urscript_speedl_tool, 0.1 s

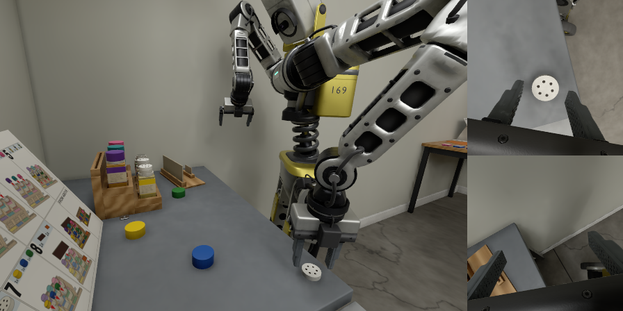R 8 91 938, -9 76 64, 99 0 15, 110. L 175 308 369, 0 99 14, 100 0 -5, 57. Base. Camera 344, 1 25 97, 100 -4 0

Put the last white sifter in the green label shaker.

speedl(in_tool([0.000, 0.000, 0.000, 0.00, 0.00, 0.00]), a=5) # right
rq_move(0) # right
speedl(in_tool([0.000, -0.001, 0.050, 0.00, 0.00, 0.00]), a=5) # left
rq_move(124) # left
set_base([0.000, 0.000, 0.00])
